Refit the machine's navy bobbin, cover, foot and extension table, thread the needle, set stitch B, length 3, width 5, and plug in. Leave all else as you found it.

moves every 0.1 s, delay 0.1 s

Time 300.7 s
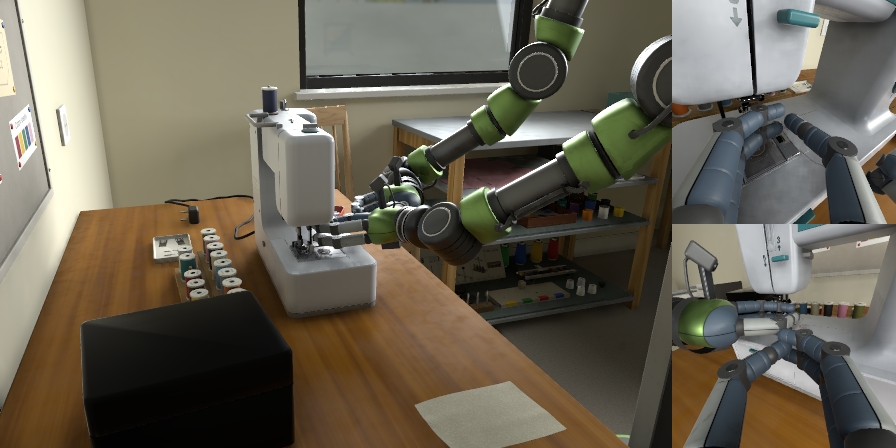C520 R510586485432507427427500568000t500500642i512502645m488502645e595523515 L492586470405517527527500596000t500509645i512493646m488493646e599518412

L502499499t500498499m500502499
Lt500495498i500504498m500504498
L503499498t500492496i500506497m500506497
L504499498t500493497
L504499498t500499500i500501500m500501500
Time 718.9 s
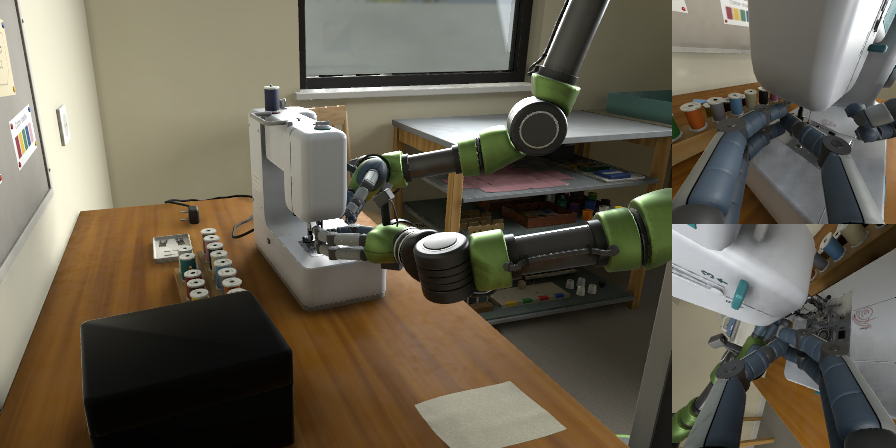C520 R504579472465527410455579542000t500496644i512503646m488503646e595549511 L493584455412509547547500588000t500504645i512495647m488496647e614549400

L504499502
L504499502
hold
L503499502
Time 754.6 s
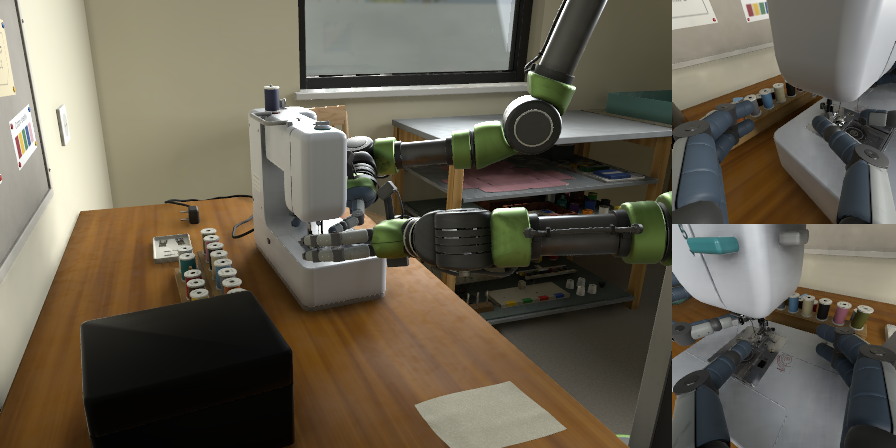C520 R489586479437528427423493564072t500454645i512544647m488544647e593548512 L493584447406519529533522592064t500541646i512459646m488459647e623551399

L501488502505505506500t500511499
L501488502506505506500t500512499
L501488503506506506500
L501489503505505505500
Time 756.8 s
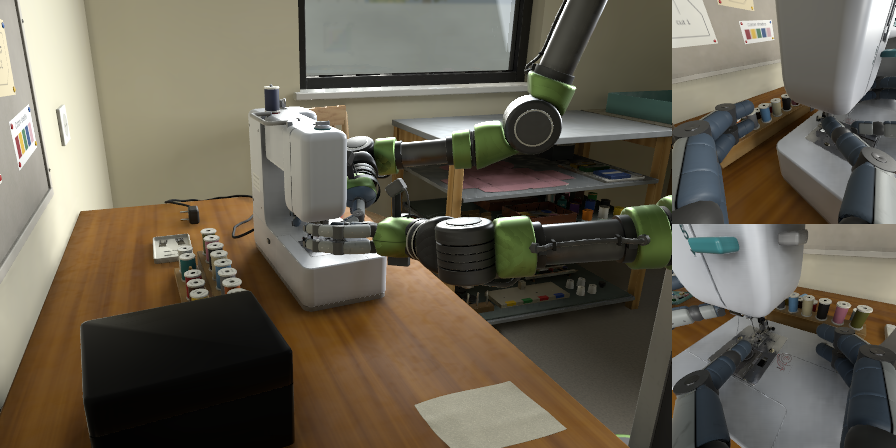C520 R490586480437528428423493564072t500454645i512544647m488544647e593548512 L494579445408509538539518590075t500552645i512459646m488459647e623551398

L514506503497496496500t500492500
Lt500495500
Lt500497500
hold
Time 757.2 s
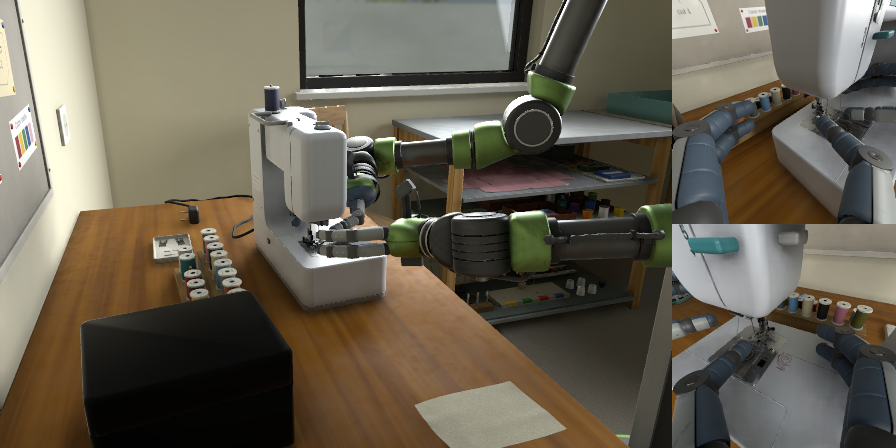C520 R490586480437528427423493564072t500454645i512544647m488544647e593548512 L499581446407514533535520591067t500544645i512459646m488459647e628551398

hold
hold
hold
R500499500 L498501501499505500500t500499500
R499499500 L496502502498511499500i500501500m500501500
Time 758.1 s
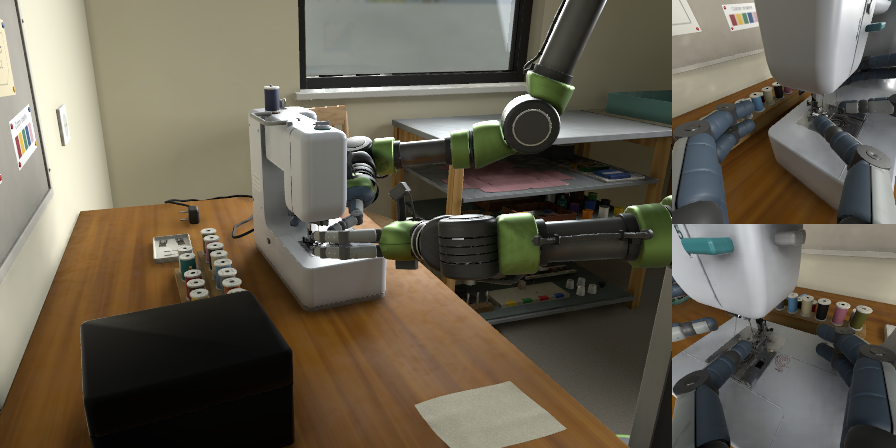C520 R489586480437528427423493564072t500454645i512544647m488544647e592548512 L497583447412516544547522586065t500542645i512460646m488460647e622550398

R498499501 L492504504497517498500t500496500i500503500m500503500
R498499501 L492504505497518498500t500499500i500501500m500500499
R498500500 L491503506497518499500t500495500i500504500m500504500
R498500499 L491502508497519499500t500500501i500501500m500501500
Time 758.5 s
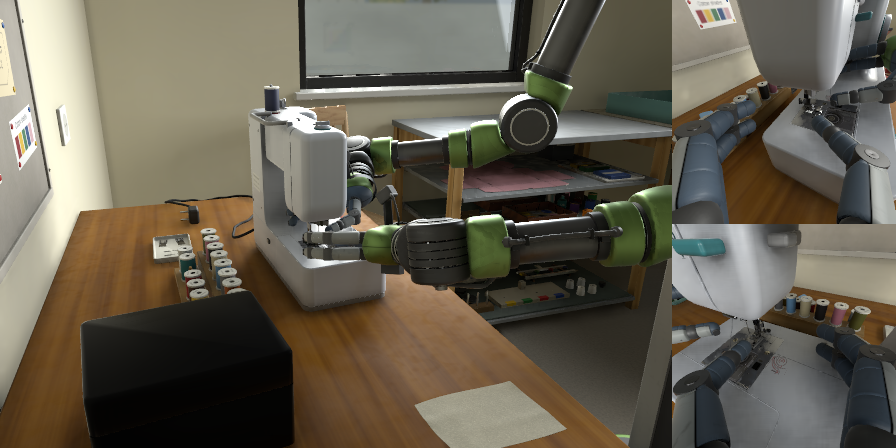C520 R488586480437528427423493564072t500454645i512544647m488544647e591547512 L495584449421520559562524575061t500539645i512461646m488461647e611548398

R498500498 L490502510497520500500
R498499498 L490502510497521500500t500501500
R498499498 L490501510497521500500
R498499498 L491501510497520500500
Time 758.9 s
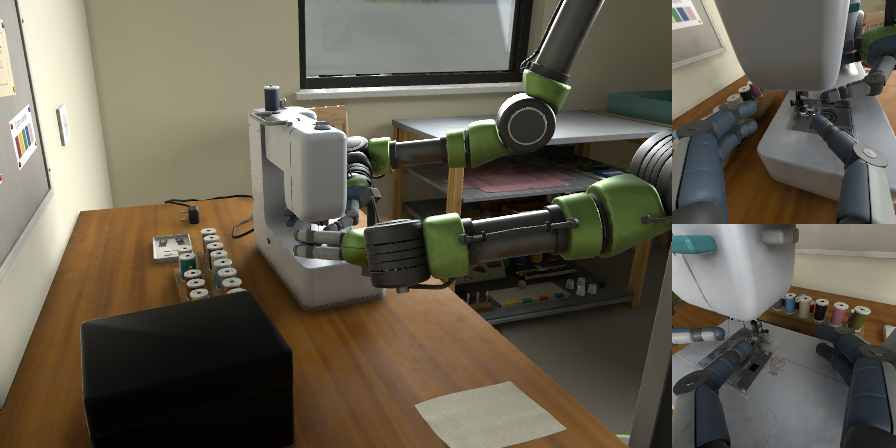C520 R487586480437528427423493564072t500454645i512544647m488544647e590547512 L492585452435522573576526560059t500539646i512463646m488463647e597544398

R498499498 L493500509498516500500
R498499498 L495500508498511500500
R498499498 L497500507499507499500
R499499498 L497500506
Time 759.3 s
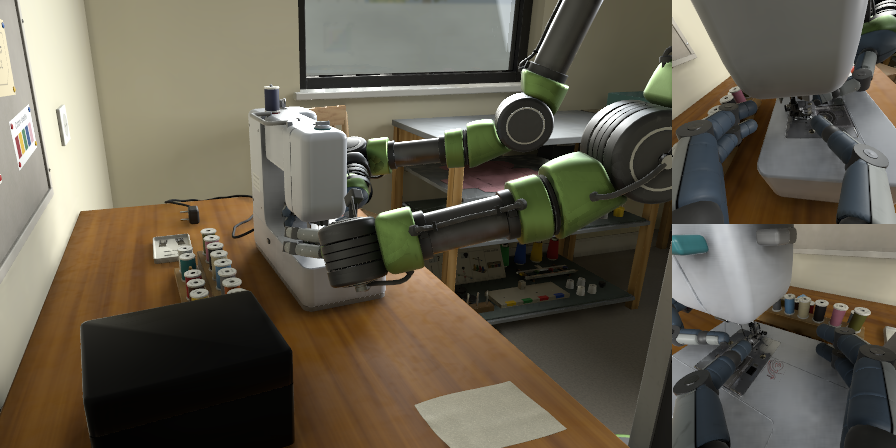C520 R486586479437528428423493564072t500454645i512544647m488544647e589547512 L489586456450524583586527544059t500539645i512463646m488462647e583536399

L498499504500502500500
hold
L501499501500501500500
hold
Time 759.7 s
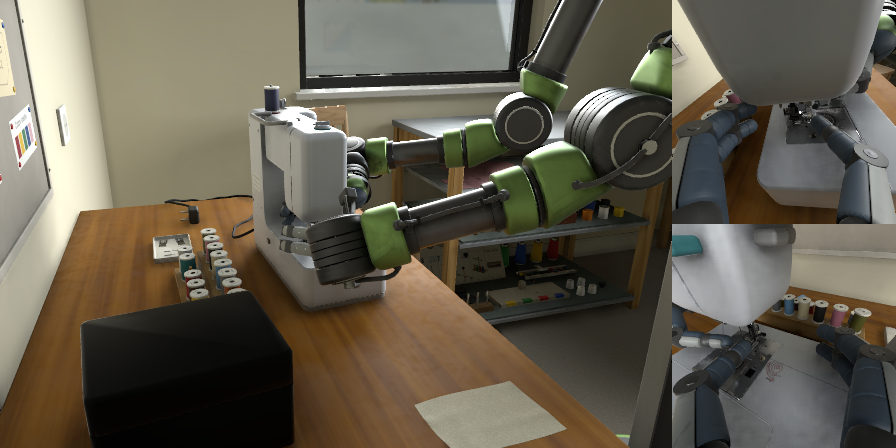C520 R485586479437528427423493564072t500454645i512544647m488544647e589547512 L488586457453524585587527541059t500539645i512463646m488462647e578533399

hold
hold
hold
hold
L501499499
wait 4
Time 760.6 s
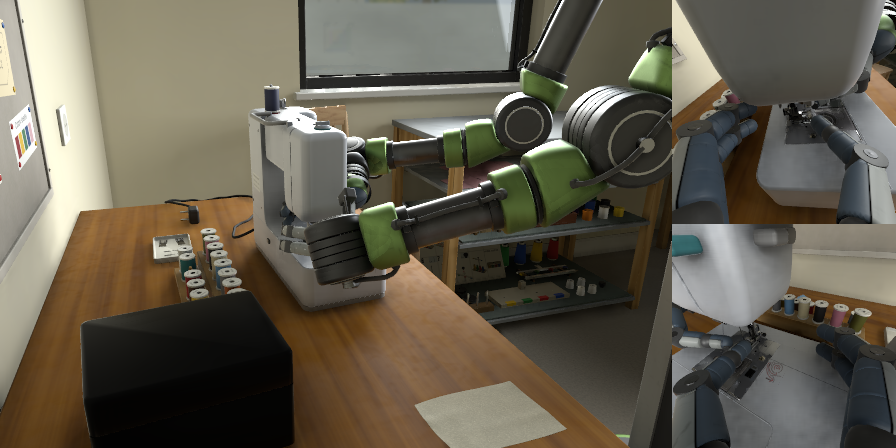C520 R485586479437528427423493564072t500454645i512544647m488544647e589547512 L488586457454524585588527540059t500539645i512463646m488462647e578532399

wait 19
R499499497499501500500 L499498499
R498499496 L497497500
R498499494 L495497501
R500499494 L496497502
R501499495 L497498502
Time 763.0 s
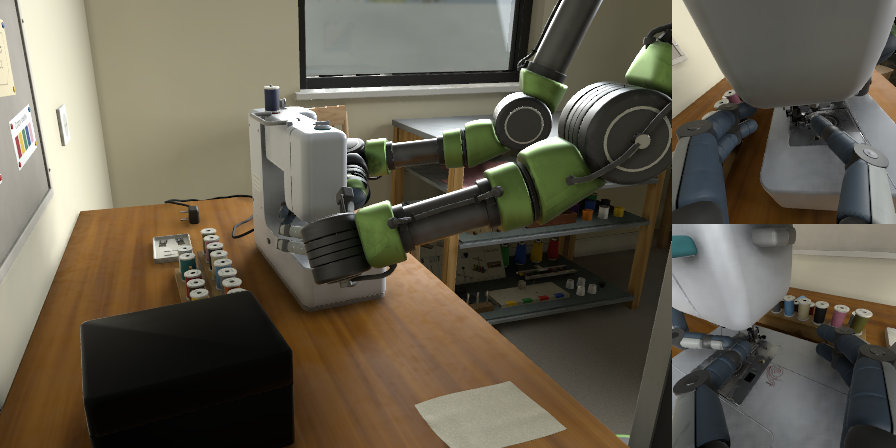C520 R485586478436527428424493564072t500454645i512544647m488544647e588547512 L487586457454524585588527540059t500539645i512463646m488462647e576531399

R502499496 L499498502
R502499497
hold
hold
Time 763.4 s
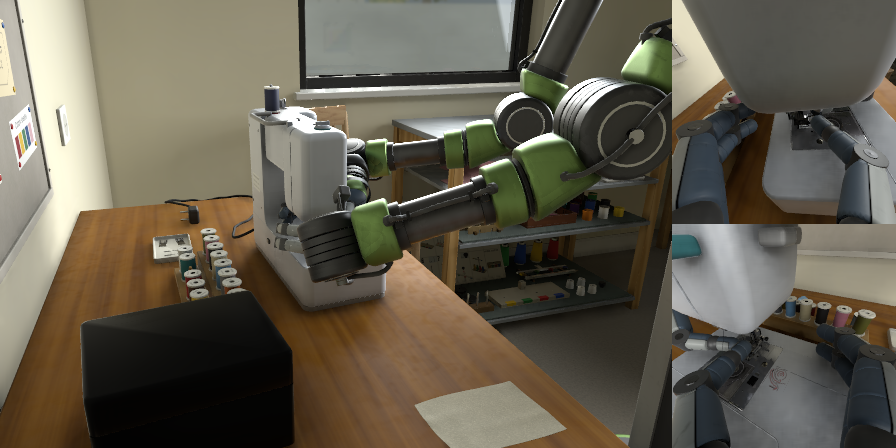C520 R485586477436527428424494565072t500454645i512544647m488544647e589547512 L486586458454524585588527540059t500539645i512463646m488462647e575530400

hold
L501499500
Rt500500501
hold
hold
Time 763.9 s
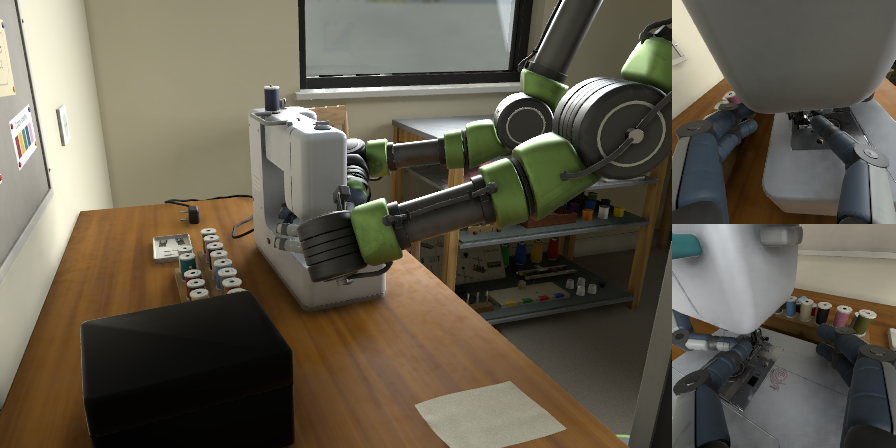C520 R485586477436527428424494565071t500455645i512544647m488544647e589547512 L486586458454524585588527540059t500539645i512463646m488462647e575530400

Rt500499500
hold
hold
hold
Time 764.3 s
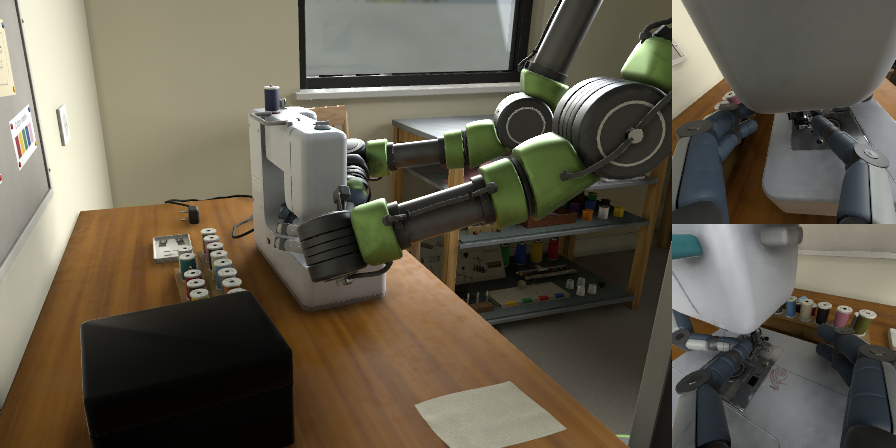C520 R485586477436527428424494565071t500455646i512544647m488544647e589547512 L486586458454524585588527540059t500539645i512463646m488462647e575530400

hold
Lt500499500
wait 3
Rt500498499
L501499500501499501500
L500499501
R501499499501499500500 L500499502
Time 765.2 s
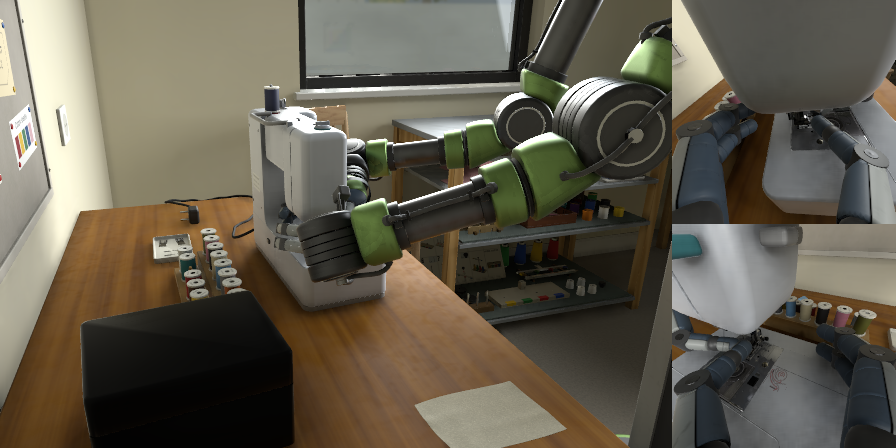C520 R485586477436527428424494565072t500455645i512544647m488544647e589547512 L486586458454524585588527540060t500539645i512463646m488462647e575530400

R501498500 L500498502
L500497502
R501498501 L500496502t500498500
R500497501 L500496503
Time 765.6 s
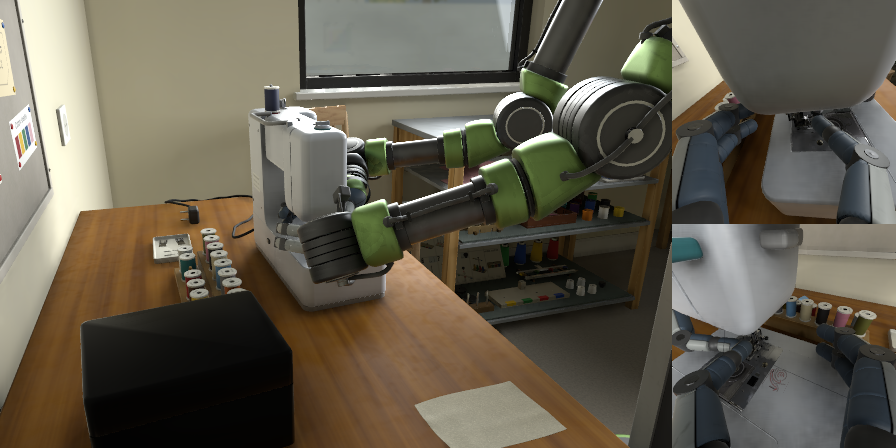C520 R485586477437528427423493564071t500455645i512544647m488544647e588547512 L486585459453523585587527541060t500540645i512463646m488462647e575530400

R500497502t500497501 L499496503
R499497502 L498496503
R498498501 L497496502t500497500
R498498499t500497500 L496497501
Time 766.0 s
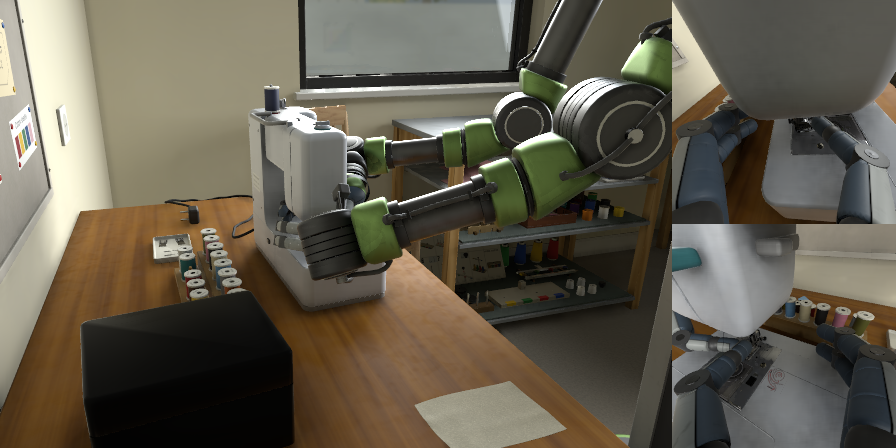C520 R484585477437528427423493564072t500455646i512544647m488544647e588547512 L486585459453524585587527541060t500540645i512463646m488462647e575530400

R497499498 L496497500
R497499498 L496497500
Lt500495500
Rt500499500 L497498501t500494500
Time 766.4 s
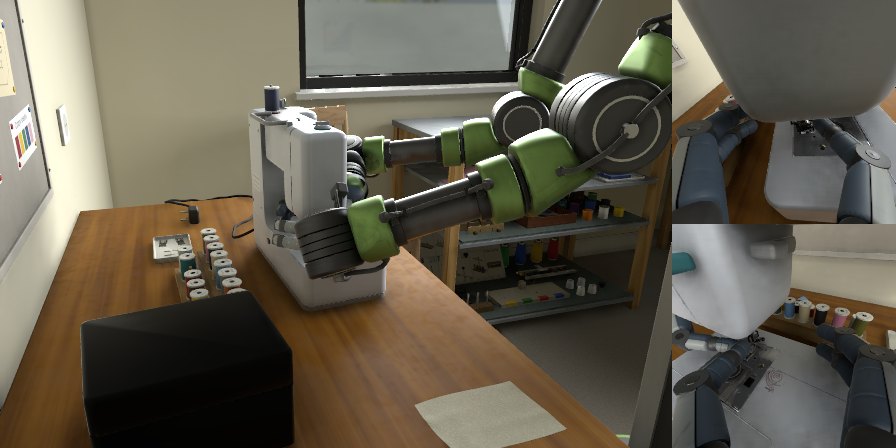C520 R484585477437528427423493564073t500453646i512544647m488544647e587546512 L485585459454524585588527540062t500541645i512463646m488462647e573529400

R499499498500501500500t500501500 Lt500493500
Lt500492500
hold
Lt500491500
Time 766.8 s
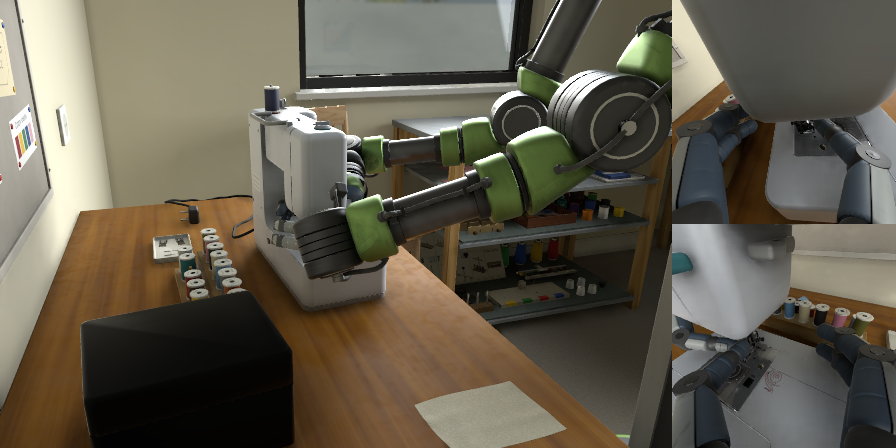C520 R484585477438528427423493563073t500453645i512544647m488544647e587546512 L485585459454524586588527540062t500542646i512463646m488462647e573528400

Rt500501501 Lt500490500
Rt500502501
Lt500489499
R498499498t500502500
L497498500t500489499
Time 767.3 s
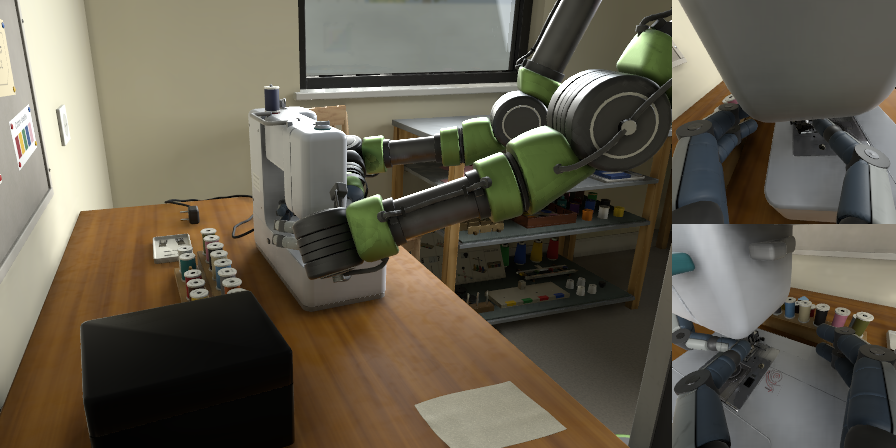C520 R484585477438528427423493563073t500453646i512544647m488544647e587546512 L485585459454524586588526540061t500541646i512463646m488462647e573528400

R497499499t500502500 L497498498t500489499
R497499500 L498498496t500488499
R497499501t500503500 L499498495
R499499502 L501498494
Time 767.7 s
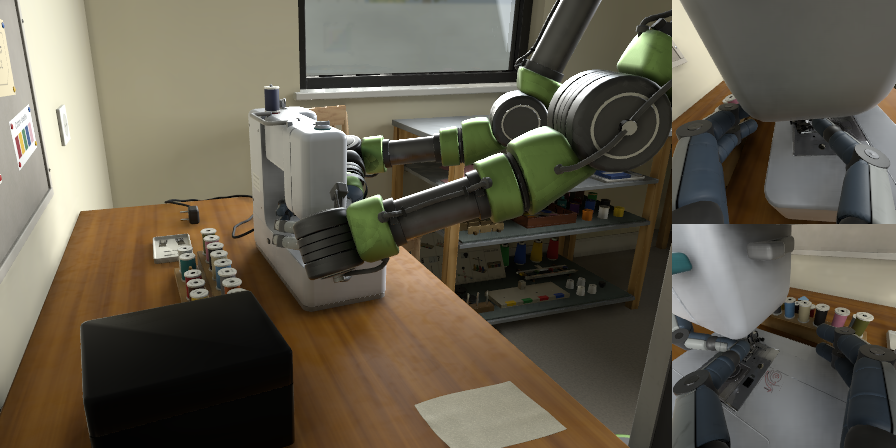C520 R484585478438528427423493563074t500452646i512544647m488544647e586546512 L485584459454524586588526540061t500541646i512463646m488462647e573528400

R503500504t500505500 L504500493t500488499
R507501504t500502500 L508501494t500495499
R512501505t500499500 L513502495t500506500
R515500504 L515501496t500508501
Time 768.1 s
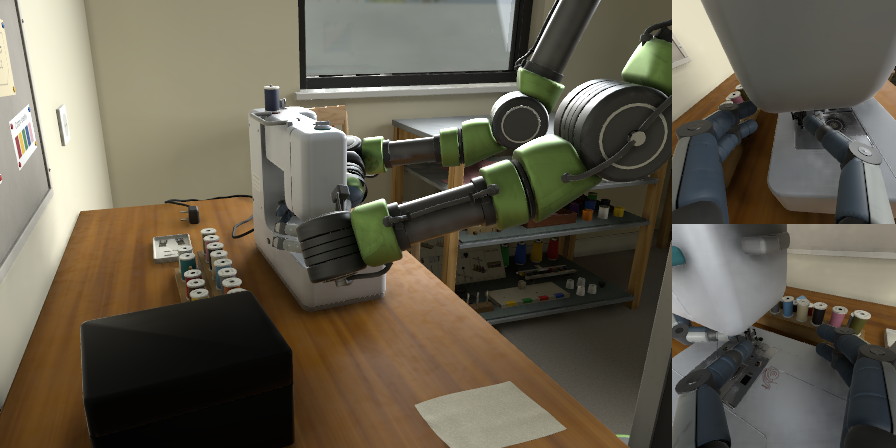C520 R484586479437528427423493564070t500456646i512544647m488544647e587546512 L486585457453524585587527541051t500531645i512463646m488462647e575530399

R515500503 L515501497t500507501
R513500502 L511500498
R508500501
L504499499
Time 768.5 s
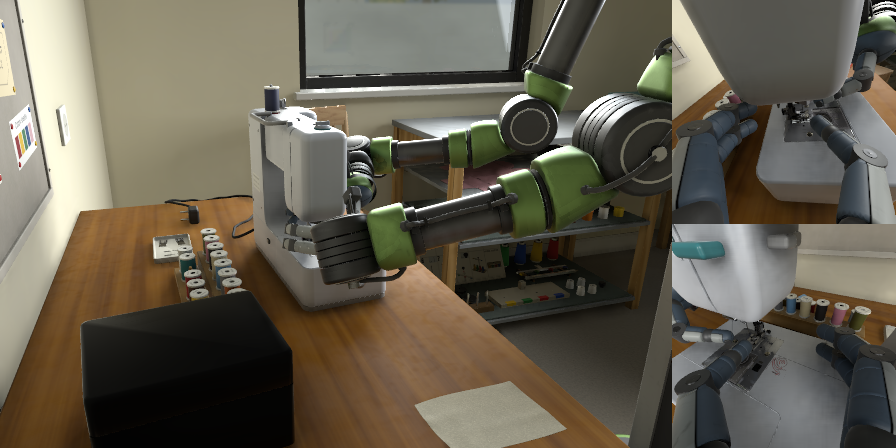C520 R488586480437528428424493564071t500455646i512544647m488544647e591547512 L490585456453523585587527541059t500539646i512463646m488462647e581534399

hold
hold
hold
L501499500
hold
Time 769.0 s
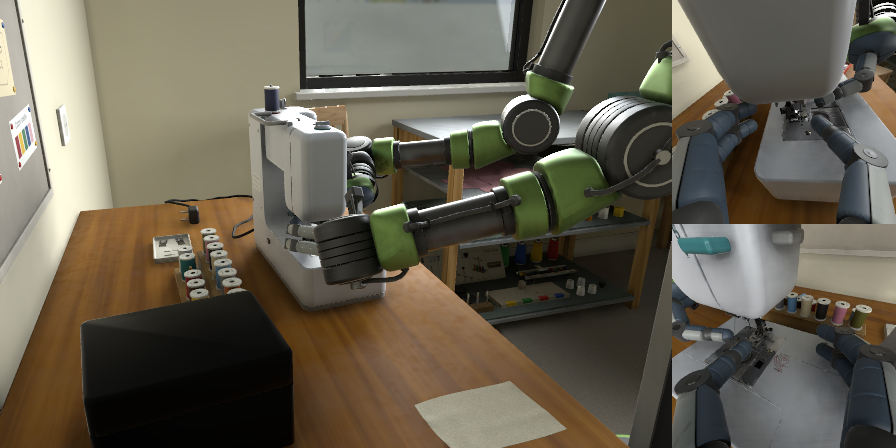C520 R489586480437528428424493564072t500455646i512544647m488544647e592548512 L490585456453523585587527541059t500539646i512463646m488462647e582535399

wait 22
R503498500 L499497504
R505498501500500501500 L497496508499500499500
R506497502 L495495512
R506498502 L495495514
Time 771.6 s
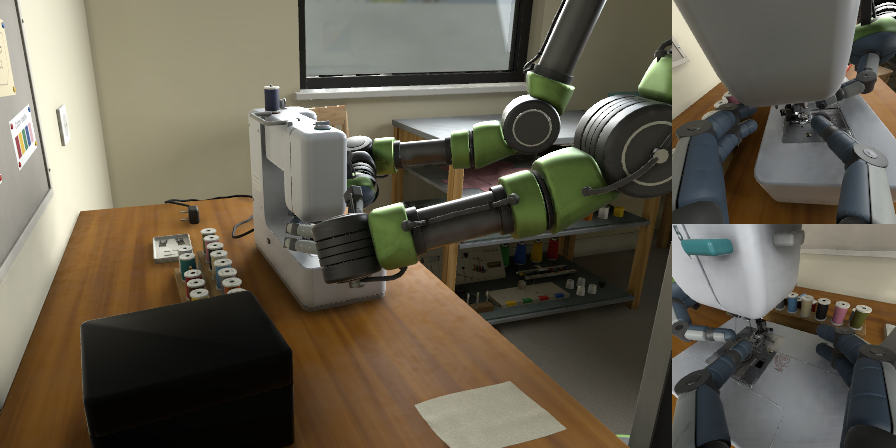C520 R489586480437528428424493564072t500455646i512544647m488544647e593548512 L490585457453524585587527541059t500539646i512463646m488462647e581535399

L495497513
L496498511
R502499500 L497501507
L498503504
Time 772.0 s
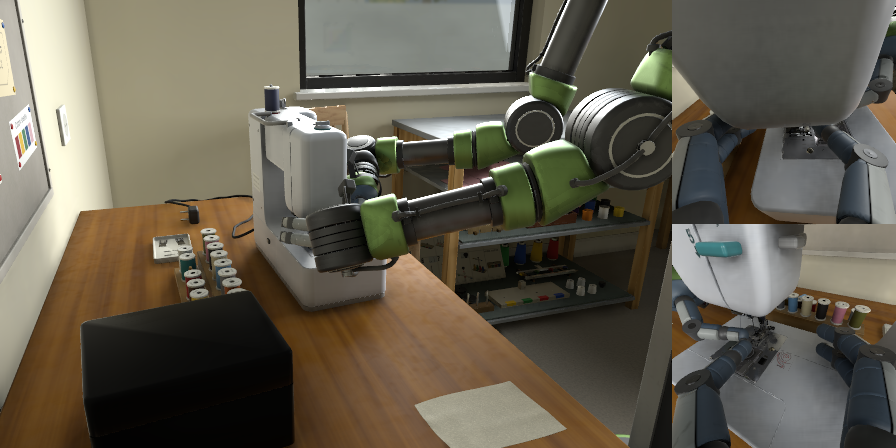C520 R490585481437527428424493564072t500455646i512544647m488544647e594548512 L488584461453525585587526541059t500539646i512463646m488462647e579533401

L500504502
L500503500
hold
L500501499
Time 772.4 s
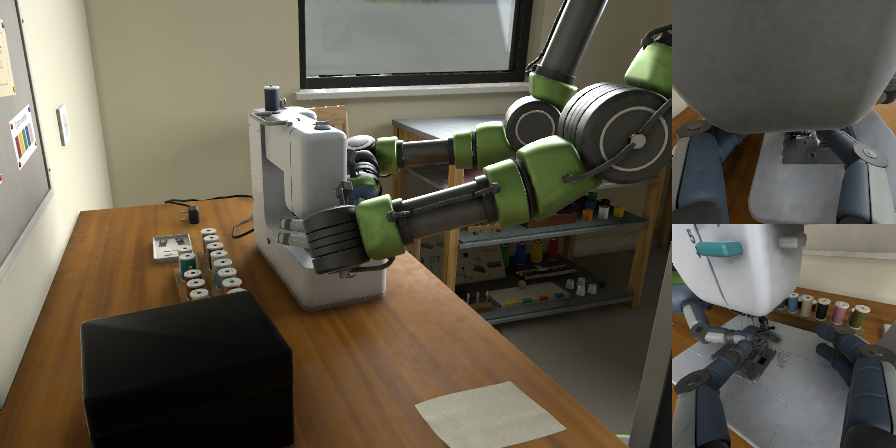C520 R490585481437527428424493564072t500455646i512544647m488544647e594548512 L487585462453525585587526541059t500539646i512463646m488462647e577532402

L500500499
hold
hold
hold
